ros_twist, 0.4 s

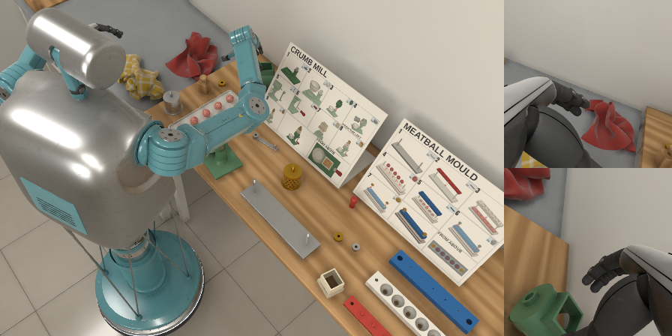R 686 -167 1011, 20 -34 -92, 86 51 0, 66, tips 15 6 125, 23 88 125, 7 88 125. L 437 269 1085, 30 -73 -62, -93 -37 -2, 96, tips 15 12 123, 24 -105 124, 6 -106 125. Base. Camera -436 -715 2150, 50 25 -83, 47 -88 1

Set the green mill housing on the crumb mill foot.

right_twist: {linear: {x: 0.017, y: -0.016, z: -0.001}, angular: {x: -0.04, y: -0.02, z: 0.00}}
right_gripper: {position: 0.066}
right_thumb: {thumb_x: 0.000, thumb_y: 0.000, thumb_z: 0.000}
right_index: {index_x: 0.000, index_y: 0.000, index_z: 0.000}
right_middle: {middle_x: 0.000, middle_y: 0.000, middle_z: 0.000}
left_twist: {linear: {x: 0.000, y: 0.000, z: 0.000}, angular: {x: 0.00, y: 0.00, z: 0.00}}
left_gripper: {position: 0.096}
left_thumb: {thumb_x: 0.000, thumb_y: 0.000, thumb_z: 0.000}
left_index: {index_x: 0.000, index_y: 0.000, index_z: 0.000}
left_middle: {middle_x: 0.000, middle_y: 0.000, middle_z: 0.000}
cmd_vel: {linear: {x: 0.000, y: 0.000}, angular: {z: 0.000}}
